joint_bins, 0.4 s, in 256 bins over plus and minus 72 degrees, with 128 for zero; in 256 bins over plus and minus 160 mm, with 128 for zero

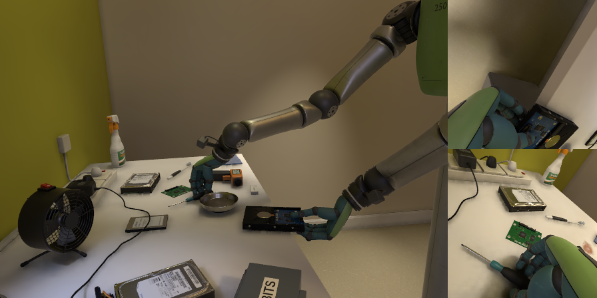R joints 44 9 -28 44 -11 -66 91, 720 -275 16, 19 9 -98, 44 -90 0, 27, tips 12 21 125, 21 65 124, 1 62 122, -13 72 121, -27 78 110. L joints 63 15 -126 87 -9 -52 -80, 527 -25 4, 84 -54 -6, -4 -18 98, 10, tips 16 -30 126, 22 -57 125, 4 -54 122, -12 -53 120, -28 -62 109. Camera 878 607 373, -25 -94 -24, -96 27 -4

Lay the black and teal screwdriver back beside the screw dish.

128 128 128 128 128 128 128 87 129 132 128 128 126 129 130 127 130 128 132 128 128 123 128 128 128 128 128 128 128 128 0 128 128 128 128 128 128 128 128 128 128 128 128 128 128 128
